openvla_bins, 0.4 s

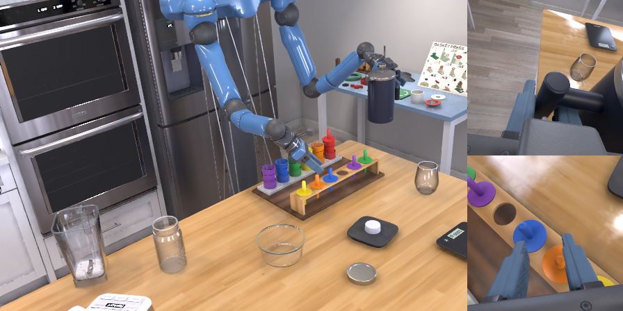R 316 42 1870, 74 61 27, -5 45 -89, 40. L 689 -300 2080, 51 71 -49, -84 28 -47, 24. Base. Camera 1049, -11 -89 -44

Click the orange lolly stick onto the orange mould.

125 134 120 128 128 128 108 128 128 128 128 128 128 0 128 128 128
